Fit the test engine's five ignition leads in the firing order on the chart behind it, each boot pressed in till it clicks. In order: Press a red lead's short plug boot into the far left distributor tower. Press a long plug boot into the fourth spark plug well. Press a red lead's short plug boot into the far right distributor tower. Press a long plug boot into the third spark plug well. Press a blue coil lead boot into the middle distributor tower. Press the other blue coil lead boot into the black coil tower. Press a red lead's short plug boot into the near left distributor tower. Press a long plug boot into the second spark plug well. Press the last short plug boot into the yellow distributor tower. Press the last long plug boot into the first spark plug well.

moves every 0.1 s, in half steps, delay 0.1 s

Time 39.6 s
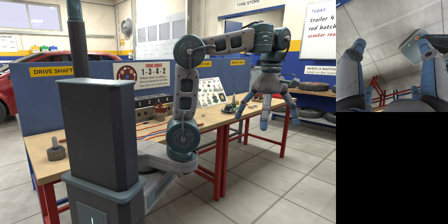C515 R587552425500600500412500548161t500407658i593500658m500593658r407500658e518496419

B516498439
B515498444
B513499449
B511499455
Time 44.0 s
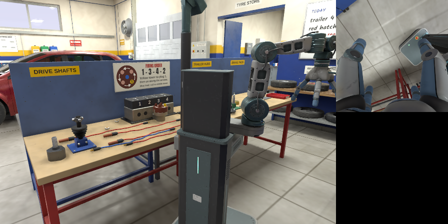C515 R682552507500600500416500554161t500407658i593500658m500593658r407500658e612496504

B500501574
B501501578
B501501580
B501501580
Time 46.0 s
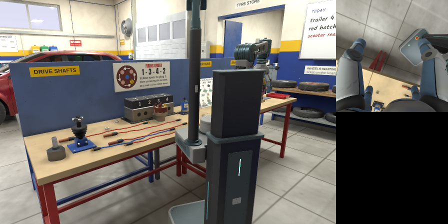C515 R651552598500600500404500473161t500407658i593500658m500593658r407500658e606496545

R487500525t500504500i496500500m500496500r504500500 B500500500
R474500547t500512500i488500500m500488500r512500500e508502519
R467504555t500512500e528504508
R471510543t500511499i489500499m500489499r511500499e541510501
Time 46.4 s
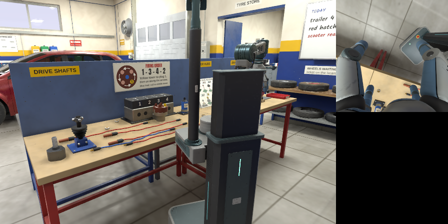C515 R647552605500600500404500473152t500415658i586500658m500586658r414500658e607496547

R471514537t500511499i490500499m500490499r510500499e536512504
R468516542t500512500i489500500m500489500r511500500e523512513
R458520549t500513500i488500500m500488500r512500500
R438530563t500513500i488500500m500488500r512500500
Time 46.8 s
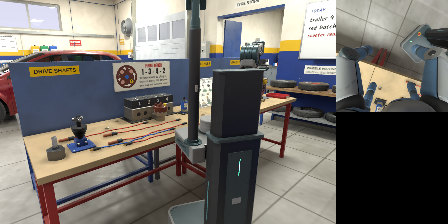C515 R641555613500600499404500473125t500429657i573500657m500573657r427500657e614498549

R416538572t500512500i488500500m500488500r512500500
R401544571t500512500i488500500m500488500r512500500
R394546559t500512500i488500500m500488500r512500500
R389548545t500512500i488500500m500488500r512500500
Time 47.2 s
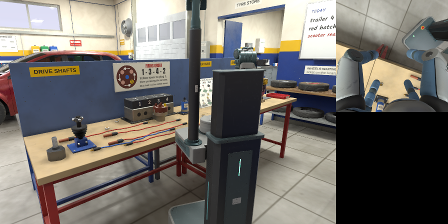C515 R623563628500600499404500473095t500445657i559500658m500559658r441500658e614505558

R387546534500498502500t500512500i488500500m500488500r512500500
R382546521500494502500t500512500i488500500m500488500r512500500
R381546508498488502500t500512500i488500500m500488500r512500500
R380544496497484505500t500512500i488500500m500488500r512500500
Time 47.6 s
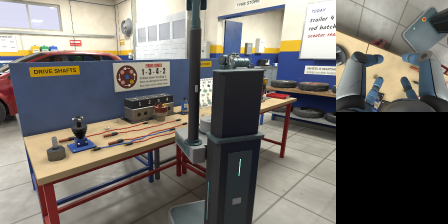C515 R599573634500600499404500471066t500460657i545500658m500545658r455500658e606515565

R380542488497482505500t500505500i488500500m500488500r512500500
R382542477495480505500t500505500i489500500m500489500r511500500
R382538469495480507500t500508498i489500497m500489497r511500497
R385536462494482508500t500502500i497500500m500497500r503500500e456494494
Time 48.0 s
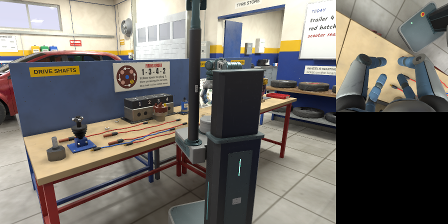C515 R573582631497600496409496458043t500469657i531500658m500531658r469500658e596520567

R387534456493484506500t500509497i486500495m500486495r514500495
R388532449493484506500t500498501i501500501m500501501r499500501
R389530445491486506500i502500501m500502501r498500501
R392528440489488507500
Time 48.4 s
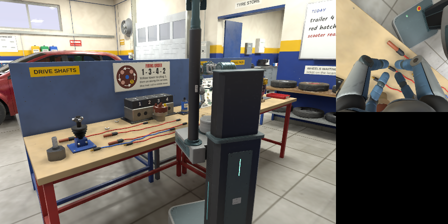C515 R549589621494599490415490448031t500475656i524500656m500524656r476500656e586520566

R394526438489490507500
R394524432489490507500
R396522429489492507500e466486520
R400522428487496507500e467478528
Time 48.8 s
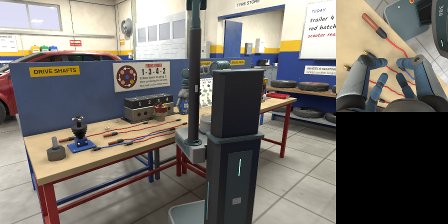C515 R526594607492598482420483442038t500472657i528500657m500528657r472500657e578518568

R402520428485498505500e463476537
R401518424485498505500e453482539
R400516422485500505500
R402516420485502505500
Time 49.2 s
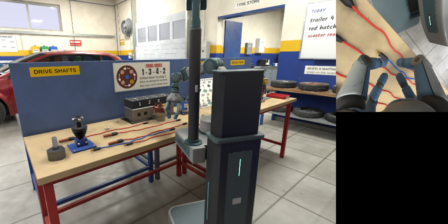C515 R504599590489595472422474443038t500472657i528500657m500528657r472500657e570514574

R406514419485504505500
R405514417482506504500
R405512417480510504500
R407512416479512505500
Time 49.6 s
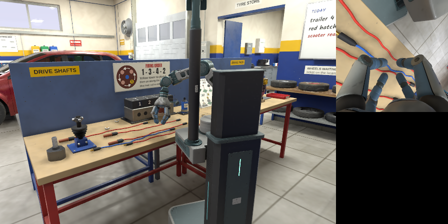C515 R484601572485591462421466450038t500472657i528500657m500528657r472500657e556517579

R409510416479514505500e436534506
R409510414476516503500
R409512414474520504500
R409514414472524502500
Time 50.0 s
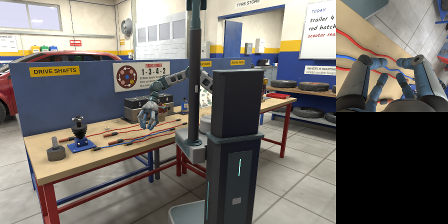C515 R465604553479584449417458465038t500472657i528500657m500528657r472500657e542523581

R414514417472528502500
R426518426469530501500
R444522445472530502500e471536490
R467522471478526501500e492532492
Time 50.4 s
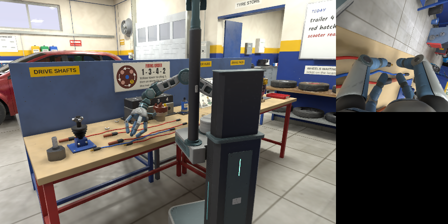C515 R448607536468572438412453491038t500472657i528500657m500528657r472500657e529529579

R485518489484518502500e500522498
R494510499
hold
hold
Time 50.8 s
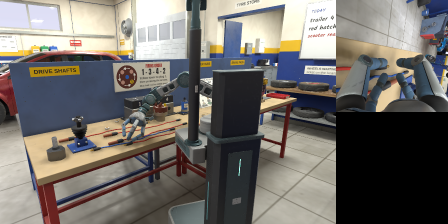C515 R444610533461566435412453505038t500472657i528500657m500528657r472500657e528534578

hold
hold
R500514500
R502528500500502500500
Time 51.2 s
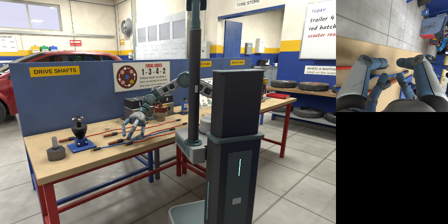C515 R444610533461566435412453505038t500472657i528500657m500528657r472500657e528534578

R502530500
R500524500t500505500i496500500m500496500r504500500
R500516502
R500510502t500505500i496500500m500496500r504500500
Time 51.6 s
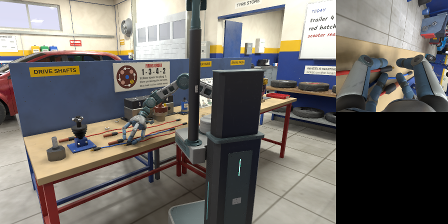C515 R444616533461566436412453506034t500474658i527500657m500527657r474500657e527537578

Rt500505500i496500500m500496500r503500501
Rt500501500i496500500m500496500r503500501
R502504498t500501500i499500500m500499500r499500501
Rt500506497i493500497m500492497r506500497
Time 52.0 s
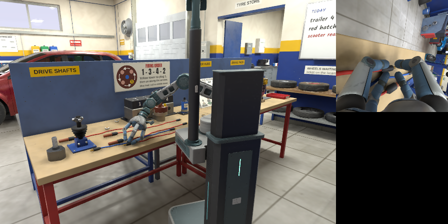C515 R444616534460566436412452506026t500477658i522500657m500522657r479500657e527537579

Rt500508497i492500496m500492496r507500496
Ri491500496m500491496r508500496
Rt500507497i494500497m500494497r509500496
Rt500508497i495500498m500495498r510500496
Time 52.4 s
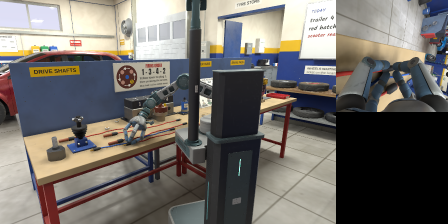C515 R444617534460566436412452506015t500480657i514500654m500514654r480500656e527537579

R500494498t500509496i496500498m500496498r511500495
R500482498i496500498m500496498r512500495
R500470498i498500499m500498499r511500495
R500462500t500504498i503500502m500504502r505500498
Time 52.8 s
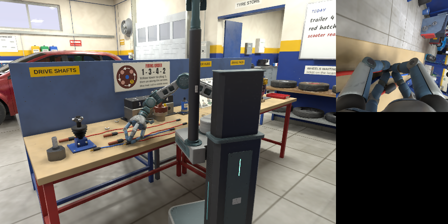C515 R444614533461566436412453506012t500481657i511500652m500511652r480500656e527536578

R500456502
R500454502
R500468500m500501501
hold
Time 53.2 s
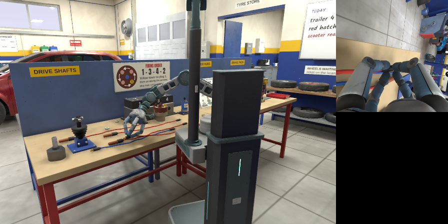C515 R444605533460566436412453506016t500480657i514500654m500515654r480500656e529531578

hold
hold
R527490502
R559482505e553476488
R591474514e574452490
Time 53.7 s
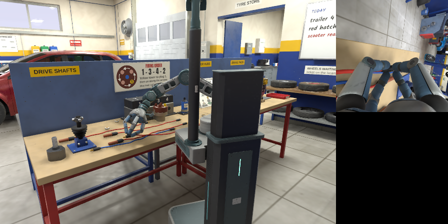C515 R446604533461566435412453506016t500480657i514500654m500515655r480500656e531529578

R610474524e578430499
R616474540
R613472556502498500500
R595470577517502494500
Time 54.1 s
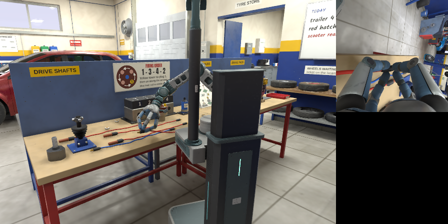C515 R467599539460565436412452506016t500480657i514500654m500515655r480500656e548517577

R573470594534504488500
R540472606549504483500
R513474614557504479500
R490474619560502476500
